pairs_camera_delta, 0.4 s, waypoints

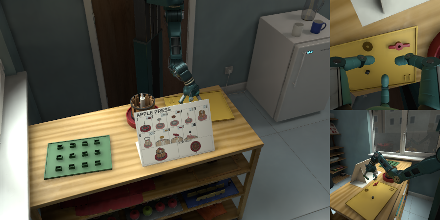R 150 -29 1914, 1 75 66, -84 -35 41, 49, tips 0 -34 140, 28 16 138, -28 16 137. Base. Camera 1344, -1 -76 -65

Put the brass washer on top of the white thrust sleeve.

position x=+66 y=+55 z=+29 rotation rx=-0.6 ry=-9.5 rz=-8.2 grip=-1 thumb thumb_x=+0 thumb_y=+2 thumb_z=-4 index index_x=+0 index_y=+0 index_z=-1 middle middle_x=+0 middle_y=+0 middle_z=-1 | base forward=+0 left=+0 turn_left=+0.0
